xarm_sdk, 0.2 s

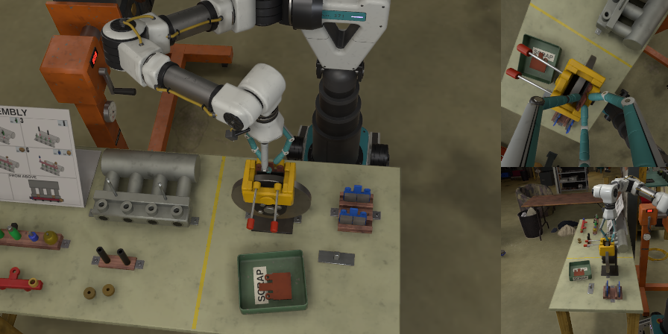R 432 -138 1026, 0 0 -100, -100 -4 0, 19, tips 0 -16 199, 14 8 200, -13 8 199. Camera 1211 54 2319, -50 -16 -85, -17 98 -8
arm.set_servo_cartesian([432.0, -137.7, 1025.7, -179.8, -0.1, -88.0])
arm.set_gripper_position(91)
arm.move_thumb(0.0, -15.9, 199.2)
arm.move_index(13.7, 8.1, 199.5)
arm.move_middle(-13.5, 7.8, 199.3)

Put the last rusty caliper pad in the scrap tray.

arm.set_servo_cartesian([432.2, -137.6, 1025.8, -179.8, -0.1, -88.0])
arm.set_gripper_position(51)
arm.move_thumb(0.0, -12.3, 199.2)
arm.move_index(10.2, 5.5, 199.5)
arm.move_middle(-9.7, 6.0, 199.3)
